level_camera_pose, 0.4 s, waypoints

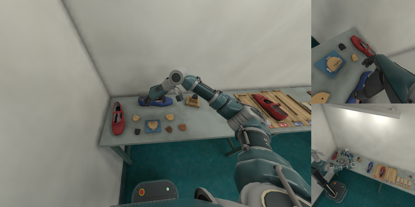R 0 478 403, -2 98 19, -99 2 -17, 82, tips 15 -2 124, 23 95 126, 7 96 126, -10 40 66, -22 39 59. Base. Head -5 50. Camera 617, 0 77 64, 100 0 0
R500619351498598519401502483082t500500500i500500500m500500500r500500500l500500500 B500500500 E500500

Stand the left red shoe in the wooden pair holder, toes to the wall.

R462620353500600507402501479083t500499500m500501500l501500500
